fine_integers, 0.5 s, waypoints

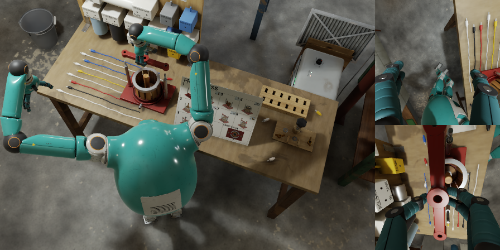R 489 -51 305, 11 -9 -99, -83 54 -14, 33, tips 0 -25 145, 12 25 147, -12 24 147. L 362 469 315, 1 0 -100, 64 -77 1, 126, tips 0 75 145, 12 -74 147, -12 -74 147. Base. Camera -609 12 1771, 42 -12 -90, -22 -98 3
48899,-5142,30536,-14734,27097,-1984,3285,0,-2499,14512,1151,2550,14669,-1152,2441,14673,36171,46925,31462,29470,10719,162,12610,0,7514,14544,1152,-7404,14655,-1151,-7404,14655,0,0,0

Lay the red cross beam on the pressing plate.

46978,-4427,29785,-14782,27177,-1700,1833,0,449,13202,1151,205,13843,-1152,-49,13779,36083,46932,31502,29464,10720,177,12610,0,7514,14544,1151,-7404,14655,-1151,-7404,14655,1,2,1
